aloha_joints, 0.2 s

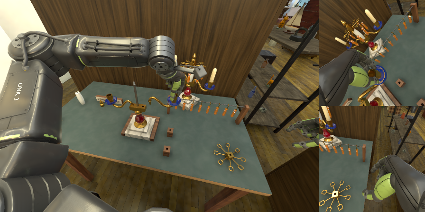R joints 60 72 -51 101 90 -56 34, 519 -303 202, 0 50 -87, 100 0 0, 34, tips 15 13 124, 16 80 126, 6 43 74, -10 40 66, -21 39 59. L joints 117 43 -101 114 76 -75 65, 490 138 269, 1 6 -100, -99 13 0, 19, tips 13 -29 127, 23 -63 125, 3 -62 124, -10 -40 66, -22 -39 59. Torso joints 346. Base. Head 24 42. Camera 99 33 571, 68 30 -67, 41 -91 0
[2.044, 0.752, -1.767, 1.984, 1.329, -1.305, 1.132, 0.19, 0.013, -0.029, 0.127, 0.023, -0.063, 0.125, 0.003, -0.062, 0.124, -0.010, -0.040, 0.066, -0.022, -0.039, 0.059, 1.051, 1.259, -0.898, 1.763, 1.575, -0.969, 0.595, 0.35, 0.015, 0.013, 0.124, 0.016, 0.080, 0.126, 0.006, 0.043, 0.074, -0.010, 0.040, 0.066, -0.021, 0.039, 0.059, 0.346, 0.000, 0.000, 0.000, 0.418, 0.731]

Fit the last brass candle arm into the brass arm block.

[2.084, 0.839, -1.745, 1.987, 1.378, -1.343, 1.024, 0.04, 0.015, -0.062, 0.116, 0.021, -0.049, 0.119, 0.004, -0.047, 0.116, -0.010, -0.040, 0.066, -0.021, -0.039, 0.059, 1.051, 1.259, -0.899, 1.762, 1.575, -0.969, 0.594, 0.35, 0.015, 0.013, 0.124, 0.016, 0.080, 0.126, 0.006, 0.043, 0.074, -0.010, 0.041, 0.066, -0.021, 0.039, 0.059, 0.346, 0.000, 0.000, 0.000, 0.417, 0.731]
